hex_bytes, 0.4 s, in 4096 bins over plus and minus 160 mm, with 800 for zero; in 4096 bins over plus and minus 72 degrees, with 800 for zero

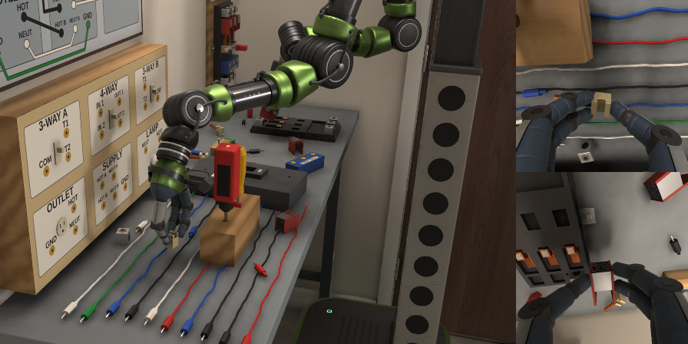R 69 545 1851, -26 96 4, -26 -3 -97, 23, tips 0 -20 145, 12 20 147, -12 20 146. L -145 582 1106, 0 100 2, -38 2 -92, 17, tips 0 16 145, 12 -18 146, -12 -17 147. Base. Camera 1492, 1 38 93, 100 -4 0

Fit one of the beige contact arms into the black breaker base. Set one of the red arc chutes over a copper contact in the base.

7AB6AE828787767BDEF04800800800800800800800800800800800800800800800FAC800800800800800800800800800800800800
